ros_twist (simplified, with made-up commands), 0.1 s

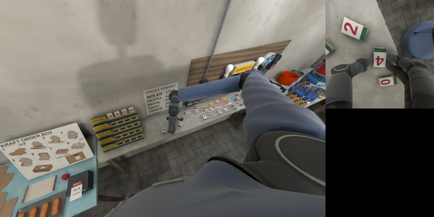R 580 -292 24, -1 0 -100, -87 49 0, 39, tips 0 -32 176, 15 30 177, -15 30 178. Base. Head -21 49. Camera 130 -36 884, 61 -23 -76, -36 -93 0

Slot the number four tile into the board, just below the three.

twist: {linear: {x: -0.002, y: -0.005, z: -0.008}, angular: {x: 0.00, y: 0.00, z: 0.00}}
gripper: {position: 0.034}
thumb: {thumb_x: 0.000, thumb_y: 0.032, thumb_z: -0.020}
index: {index_x: 0.000, index_y: -0.022, index_z: 0.000}
middle: {middle_x: 0.000, middle_y: -0.022, middle_z: 0.000}
cmd_vel: {linear: {x: 0.000, y: 0.000}, angular: {z: 0.00}}
head: {pan: 0.00, tilt: 0.00}
